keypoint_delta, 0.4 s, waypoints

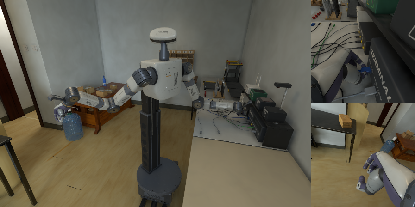R -610 478 852, -21 94 -26, -77 0 63, 11, tips 17 28 106, 17 66 108, 7 43 74, -10 40 66, -21 39 59. L 833 679 1277, 61 78 -10, -17 1 -99, 2, tips 13 -36 123, 15 -61 125, 7 -45 63, -10 -43 56, -22 -42 51. Base. Camera 719, 0 39 92, 100 1 0

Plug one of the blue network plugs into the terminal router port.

R502499499502501497495500503t500500500i500500500m500500500r500500500l500500500 L504501502499498496499499487t511466482i508537479m500500500r500500500l500500500 B500500500
